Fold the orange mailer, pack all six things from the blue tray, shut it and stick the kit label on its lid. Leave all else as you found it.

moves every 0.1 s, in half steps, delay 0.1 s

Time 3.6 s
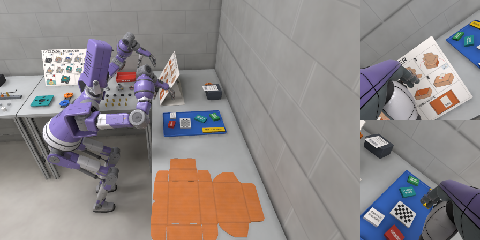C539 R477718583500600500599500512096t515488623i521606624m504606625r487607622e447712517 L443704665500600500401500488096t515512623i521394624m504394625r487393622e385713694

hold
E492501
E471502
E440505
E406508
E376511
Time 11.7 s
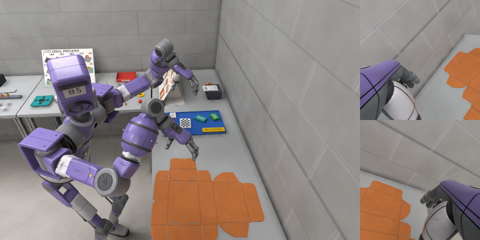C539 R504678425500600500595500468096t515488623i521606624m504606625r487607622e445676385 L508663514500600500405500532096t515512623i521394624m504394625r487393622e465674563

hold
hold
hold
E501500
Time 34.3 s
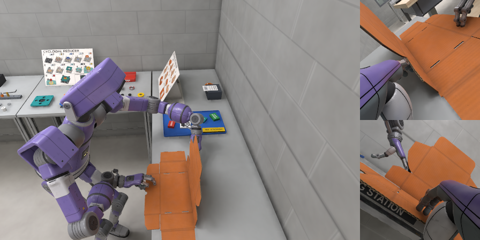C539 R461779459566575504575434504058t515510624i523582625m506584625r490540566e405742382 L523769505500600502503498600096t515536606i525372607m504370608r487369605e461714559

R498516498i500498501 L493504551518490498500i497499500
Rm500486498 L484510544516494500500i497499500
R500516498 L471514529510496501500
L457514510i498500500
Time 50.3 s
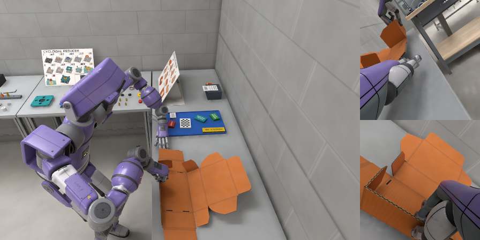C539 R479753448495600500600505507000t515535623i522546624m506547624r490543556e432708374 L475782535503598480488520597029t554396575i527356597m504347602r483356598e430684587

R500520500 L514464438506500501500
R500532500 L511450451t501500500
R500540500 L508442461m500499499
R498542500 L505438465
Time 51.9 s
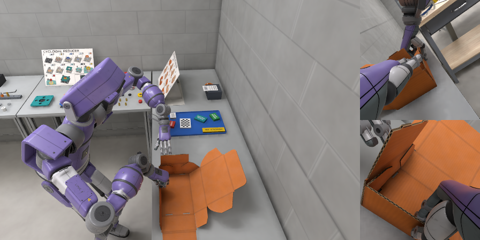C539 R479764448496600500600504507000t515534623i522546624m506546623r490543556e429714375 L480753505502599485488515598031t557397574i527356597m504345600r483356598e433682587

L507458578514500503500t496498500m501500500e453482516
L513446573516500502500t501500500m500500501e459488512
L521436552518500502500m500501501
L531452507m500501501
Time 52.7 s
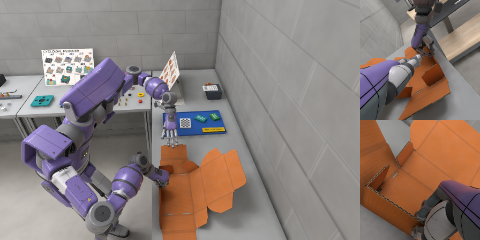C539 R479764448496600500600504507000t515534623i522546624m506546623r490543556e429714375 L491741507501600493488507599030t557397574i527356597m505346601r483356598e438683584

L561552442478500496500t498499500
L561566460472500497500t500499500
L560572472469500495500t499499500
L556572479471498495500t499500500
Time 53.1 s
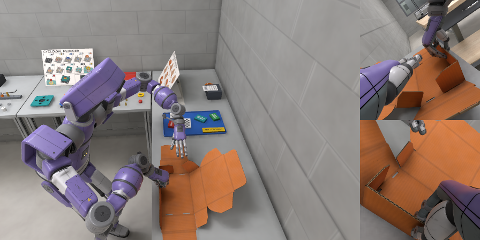C539 R479764448496600500600504507000t515534623i522546624m506546623r490543556e429714375 L503753497502597475489525596030t556396574i527356597m505346602r483356598e450691577

L552566481475498494500t499500500
L537546486482498496500t497499500
L518522494t499500500
hold
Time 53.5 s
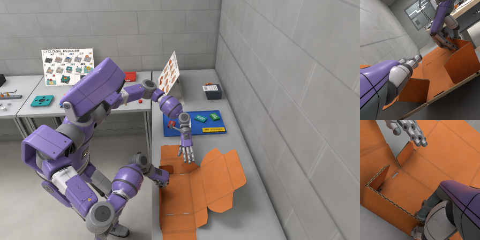C539 R479764448496600500600504507000t515534623i522546624m506546623r490543556e429714375 L511763494504593463489538592029t554395574i527356597m505346602r483356598e454699572

Lt503501500
L500500500t501500500
hold
R498514502 L500500502
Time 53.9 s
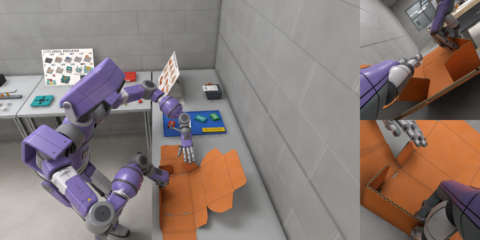C539 R479764448496600500600504507000t515534623i522546624m506546623r490543556e429714375 L511762494505593463489538592030t556396574i527356597m505346602r483356598e454699573

R497514512 L499500514e498490504
R496514526 L500500526
R494514539e519508530 L501500536t501500500
R494514545e521508534 L498502542
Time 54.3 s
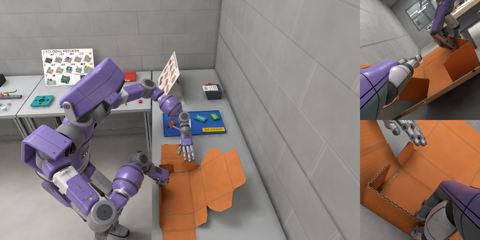C539 R479764452496600500600504507000t515534623i522546624m506546623r490543556e432714378 L511762498505593463489538592030t556396574i527356597m505346602r483356598e453697574

R494514547 L496502545
R495514549 L498502544
R493514549 L498502544t499500500
R493514549 L498502544t498499500
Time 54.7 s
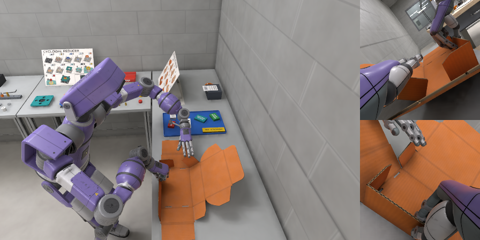C539 R478764461496600500600504507000t515534623i522546624m506546623r490543556e436716386 L510762507505593463489538592030t557397574i527356597m505346602r483356598e449695577

R492514547 L498500544
R494514547 L498500542t499500500
R494514547e516506541 L498502542
R494514547 L500502544
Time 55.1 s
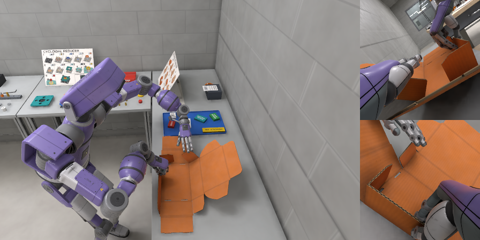C539 R478764470496600500600504507000t515534623i522546624m506546623r490543556e439717394 L509762516505593463489538592030t555396574i527356597m505346602r483356598e447694579

R494514545 L498502542
R492512543 L498500540
R492512545 L498500540
R494512545 L500502542
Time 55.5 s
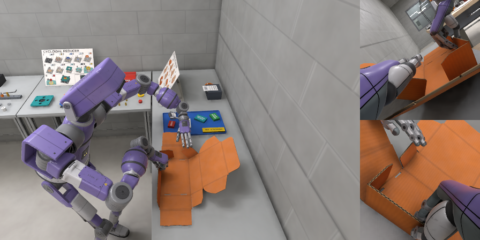C539 R477764479496600500600504507000t516534623i522546624m506546623r490543556e442718402 L509762525505593463489538592030t556397574i527356597m505346602r483356598e445693580

R496512541 L498502538
R495512533 L499502530
R496512520 L500502518
R497512510
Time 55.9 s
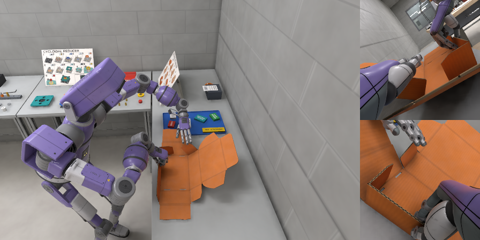C539 R476764485496600500600504507000t516534623i522546624m506546623r490543556e443719408 L508763531505593463489538592030t556397574i527356597m505346602r483356598e444692581

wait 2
L502500502
hold
R498512502 L502500500 B500500501
R498512498500500502500 L501502494500502500500 B500501503
R495512494500502502500 L503502488 B501501505
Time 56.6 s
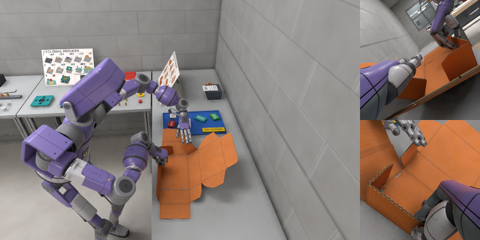C539 R476764485496600500600504507000t516534623i522546624m506546623r490543556e443719408 L508762531505593463489537592030t556397574i527356597m505346602r483356598e444692581

R495512490 L505502484500504500500 B501501507
R495512486500504502500 L506500479500506500500 B502502510
R494512480500506502500e497500484 L506500473500506500500 B502502513
R494514476500506502500 L508500469500506500500 B503502515
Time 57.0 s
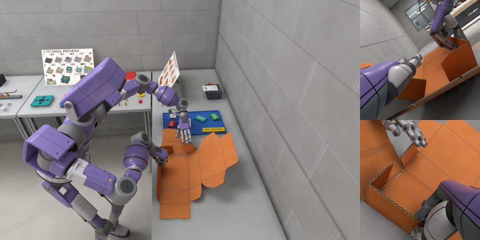C539 R476764485496600500600504507000t516534623i522546624m506546623r490543556e445719408 L508762531505593463489537592030t556397574i527356597m505346602r483356598e444694582

R492512474500506502500 L508502463500506500500 B503503517
R492512468498508502500 L508500460500508500500 B503503519
R493514466498508502500 L508502460500508502500e523506485 B503503520
R491512464500508502500 L509502456500510502500 B503503522
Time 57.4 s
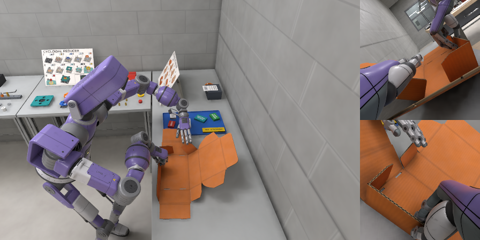C539 R476764485496600500600504507000t516534623i522546624m506546623r490543556e449720407 L508763530504593463489537592030t556397574i527356597m505346602r483356598e443696584

R492512462500510502500 L512500452500510500500 B504504523
R492512462498510502500 L510502450498510500500 B504504524
R491512460498510502500 L509500448498510500500 B504504524
R490512460500510502500 L510500448500510500500 B504504525
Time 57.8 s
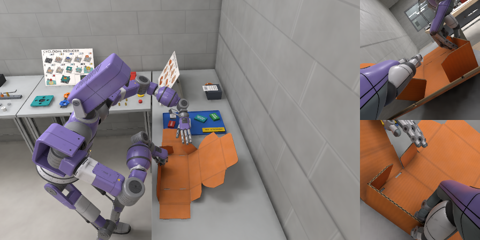C539 R476764485496600500600504507000t516534623i522546624m506546623r490543556e453720407 L508763530504593462490538592030t556397574i527356597m505346602r483356598e443698586

R490514459500510502500e490502467 L509500450500508500500 B504504524
R491514459500510502500 L510500449500508500500 B504504524
R492512461498510502500 L511502451500510500500 B504504524
R492512461498510502500 L511500453500510500500e526504481 B504504523
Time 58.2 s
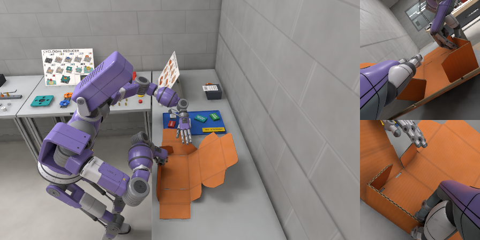C539 R476764485496600500600504507000t516534623i522546624m506546623r490543556e458721408 L509762530504593463489537592030t556397574i527356597m505346602r483356598e442701588

R493512463500508502500 L510500457500508500500e529502482 B503503522
R493512465500508502500 L508500459500508500500 B503503520
R491514468500508502500 L506502461500508500500 B503503519
R493514470497508504500 L508502465500508500500 B503503517
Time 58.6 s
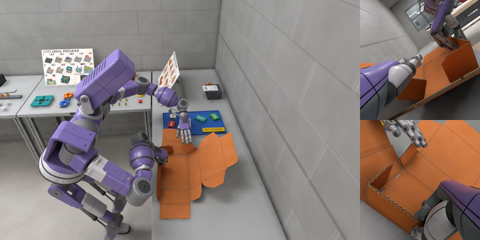C539 R476764485496600501600504507000t516534623i522546624m506546623r490543556e462721408 L508762530504593463490537592030t556397574i527356597m505346602r483356598e442702589

R495512475497506504500 L508500471500506500500 B502502515
R494512478498506502500 L505500475500504500500 B502502512
R494512482 L505500478500504500500 B502502510
R495512487500502502500 L503502484 B501501507
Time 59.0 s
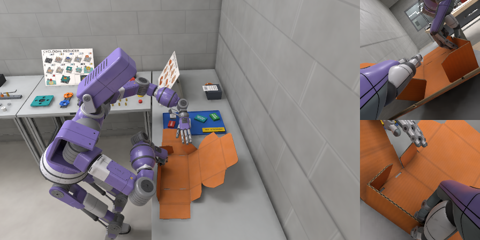C539 R476764485496600500600504507000t516534623i522546624m506546623r490543556e464721408 L509762530504593463490537592030t556397574i527356597m505346602r483356598e442703590

R498512491500502502500 L504502491 B501500505
hold
hold
hold
L500500500
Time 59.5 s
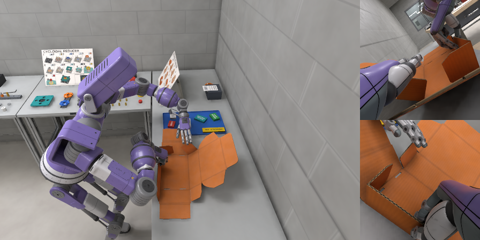C539 R476764485496600500600504506000t516534623i522546624m506546623r490543556e464721408 L509763530504593463489537592030t556397574i527356597m505346602r483356598e442703590

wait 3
R500500500500500500500 E494503
E474513
R502502500 E450525
E435532
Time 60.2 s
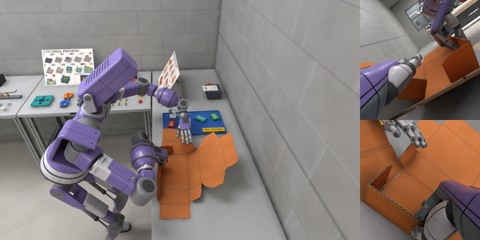C539 R476763485496600500600504506000t516534623i522546624m506546623r490543556e464721408 L509763530504593463489537592030t556397574i527356597m505346602r483356598e442703590

E443528
R500502500
hold
hold
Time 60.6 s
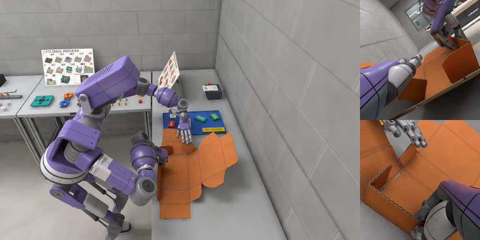C539 R476763485496600500600504506000t516534623i522546624m506546623r490543556e464721408 L509762530504593463489537592030t556397574i527356597m505346602r483356598e442703590

hold
hold
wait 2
R500506500 L510508498490504500500
R500512500 L520516497480510499500
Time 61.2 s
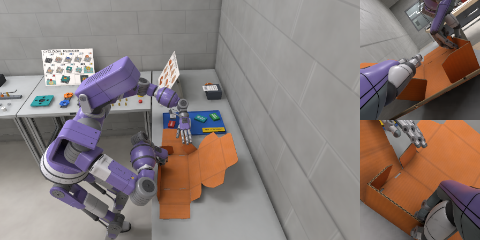C539 R476763485496600500600504506000t516534623i522546624m506546623r490543556e464721408 L509763530504592461490539591030t556397574i527356597m504346602r483356598e442704589

R500514500 L528524495474514497500e536554448
R500514500 L528526495474512497500e537560438
L516532495480508499500e528552447
L504530496490504500500e513536465
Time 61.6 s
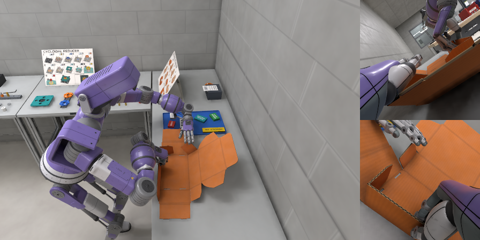C539 R477764485496600501600504506000t516534623i522546624m506546623r490543556e464721408 L514768528501583445498555583030t556397574i527356597m505346602r483356598e449715578

L492524496e496522490
L484514497e482514507
L476508495e471512517
L470508495e467514521
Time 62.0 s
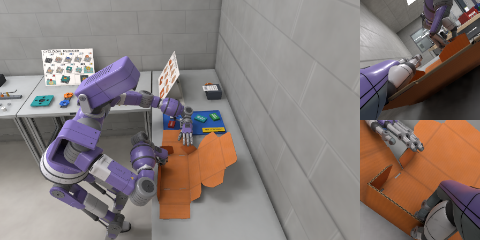C539 R477764485496600501600504507000t516534623i522546624m506546623r490543556e464721408 L511771527501583444498556583031t556397574i527356597m504346601r483356598e447719578

L468508495m500501501
L468508495
L470508493m500502502
L470512493m500502502
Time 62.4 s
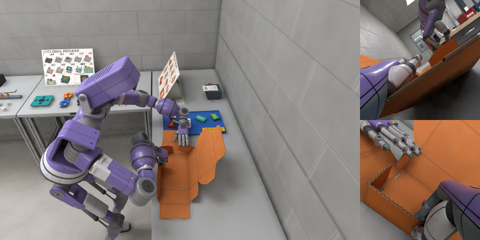C539 R477764485496600501600504507000t516534623i522546624m506546623r490543556e464721408 L504772526501583444498556583030t556397574i527356597m504346601r482355597e440720582

L470512493
L470514495r500501502
L470516493m500499500
L470518489m500499499r500502503
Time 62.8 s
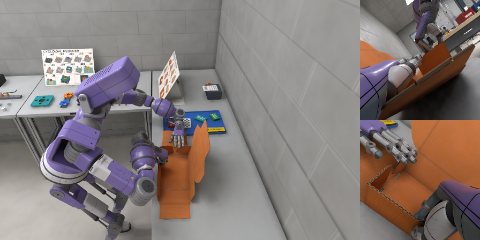C539 R477764485496600501600504507000t516534623i522546624m506546623r490543556e464721408 L498774526501583444498556583030t556397574i527356597m504347603r482353595e435720585

L469524485
L471526483m500499498
L479526481m500498498
L487526483
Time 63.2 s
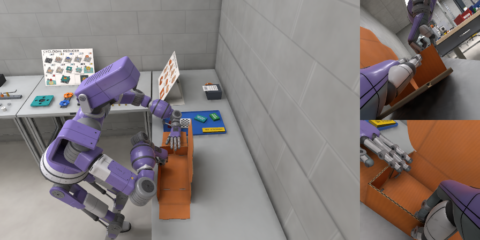C539 R476764485496600501600504506000t515534623i522546624m506546623r490543556e464721408 L493777524501582443499557582030t556397574i524354594m504348604r483353595e432722586

R500514502 L494526490m500498497
L496526494m500498497r498504505
Lm500499498
Lm500501500r498507508
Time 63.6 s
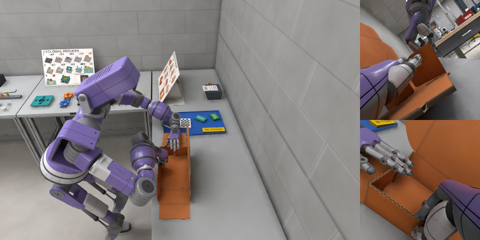C539 R477764485496600501600504506000t515534623i522546624m506546623r490543556e464721408 L493778522502581442498558581033t556397574i522351590m504346601r483350591e432723585

Lm500501501r498508510
Li506506508r497509510
R502500502500500500500 Li506507509r497510511
Li507508509
R502502502 Li507508510
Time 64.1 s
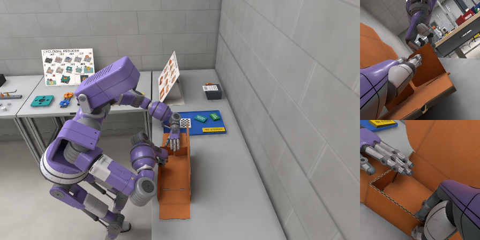C539 R477763485496600501600504506000t516534623i522546624m506546623r490543556e464721408 L493778522502581441498559581032t556397574i522352591m504347602r484352593e431723585

Li508509510r496509510
Li508510511r496509510
R502500500 Li509509510r496510510
Li509509510r495510511
Li510509510r495510511
Li510509510r495510511
Rt503529487i496487493m498488492 Li511510510
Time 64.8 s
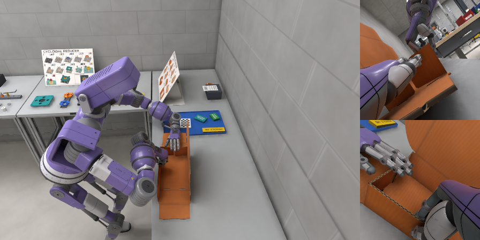C539 R477763485496600501600504506000t516534623i523546624m506546623r490543556e464721408 L493778522502581441498559581031t556397574i524355594m504347602r484354596e431723585

Rt501510497i499495498m499496498 Li511511511r494512512
Rt500499500i500501500m500501500 Li511511511r494512512
Rt500499500 L494524500i511511511r494512512
Rt500499500i500502500m500502500
Rt500499500i500502500m500502500 Li511512512r493511512
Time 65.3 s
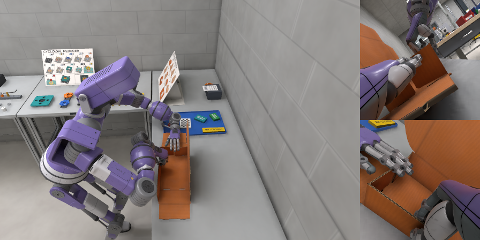C539 R477763485496600501600504506002t516531623i523548624m506547623r490543556e464721408 L493778522502580441498559580031t556397574i526355595m504347602r484355597e432723585

Rt500496499i500508500m500508500r500499501
Rt499490500i501517501m501517501r500498505 Li510513512
Rt499485501i500517501m501521502r500497507 Li510513512
Rt499490501i501516501m500517501r500498507 Lr492512511
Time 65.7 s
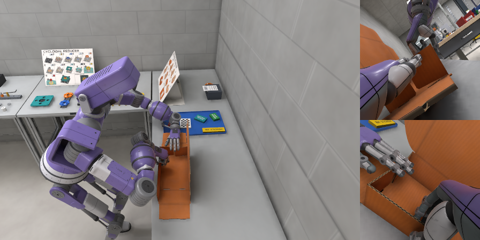C539 R477763485496600501600504506025t515523623i524562625m507563624r490541560e464721408 L493777522502580440498560580030t556397574i527357597m504347602r484354597e431723585

Rt500497501m500509501r500499505 Lr492512511
Rt500503500i500505500r500500503
R500502502i500502500 Lr492513512
R500508502r500500501 Li508511511r492512510
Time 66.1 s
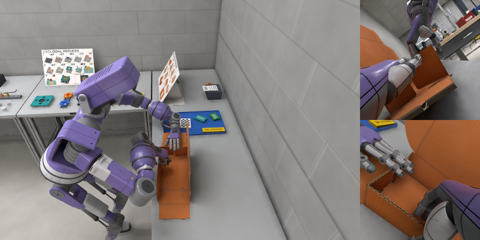C539 R477763485496600501600504506036t515520624i524571625m506572625r490540565e464721408 L493777521502580440499560580030t556397574i528357597m504347602r483355598e431723585

R500510500 Lr492513511
R500496496 Lr492512509
R502476492 Lr492512510
R505454484500498502500 Li507513512r492509507
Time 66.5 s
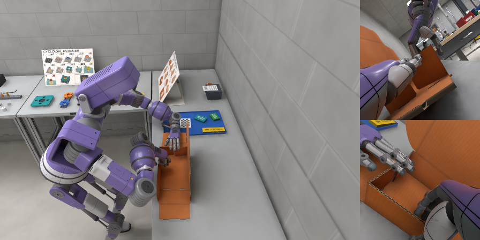C539 R476762484496600501600504506036t515521624i524571625m506572625r490540566e464721407 L493777522502580440499560580031t556397574i527355595m504347602r482357599e431723585

R509442476500496502500 Lr493508506
R523444465502492500500
R536456452504484500500e491454426 Li509512511
R551470432508474502500e463446387 Lr493507506
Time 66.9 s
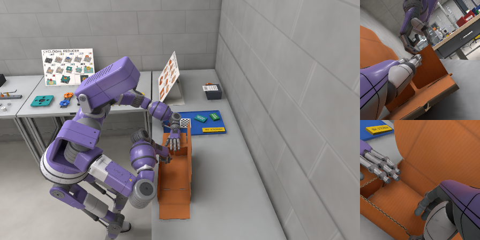C539 R480751477496600502599504513036t515521624i524572625m506572625r490540566e464714398 L493777522502580440498560580030t556397574i526356596m504347602r481356597e432723585

R558480409510466504500e434444365
R551484388512460503500e404438356 Li510512511r494506506
R535486380514458501500e386436369
R519482383512458499500 Lr495506507
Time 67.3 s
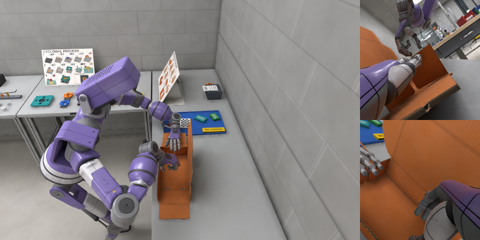C539 R490748456492599508592504539036t515521624i524572625m507572625r490540566e447702370 L493778522502580441498559580030t556397574i526356596m504347602r480354595e432723585

R507482390510456500500
R502488398504450500500 Lr496508509
R506494406500444498500 Lr496509510
R513504417494440494500 Li510513511r497510511
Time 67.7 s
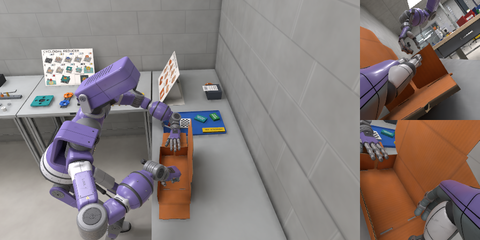C539 R490745435490599508573501569036t515521624i524572625m507572625r490540566e429692358 L493778522502580441497559580030t556397574i526356596m504347602r481353594e432723585

R519510427490436492500 Lr497511512
R521514433488436493500 Lr497512513
R519514439488440495500 Li510513512r496512513
R518514447488446495500 Li510513512r496513513
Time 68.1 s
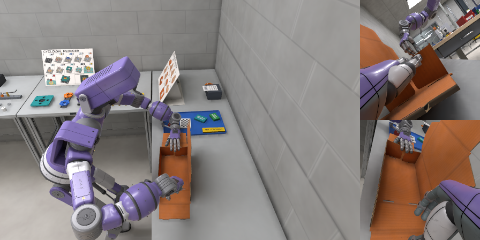C539 R494747420494600498537504593036t515521624i524572625m507572625r490540566e429692358 L493777521502580441498559580030t556397574i526358597m504347602r483354596e432723585

R516512453488452495500 Lr495513513
R511508472492470496500 Li511512511
Lr494512512
R502500500 Lr493512511
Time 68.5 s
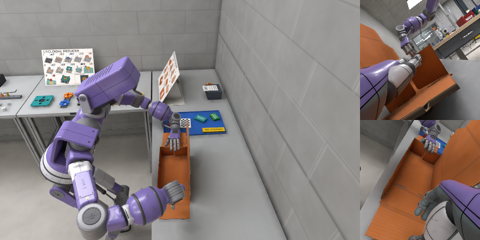C539 R496748413498600492516508598036t515521624i524572625m507572625r490540566e432693360 L493777521502580440498560580030t556397574i527357597m504347602r484355598e432723585

Li511512511
hold
Lr492511510
R502502502
R504502502 Li510513512
hold
Lr492510510
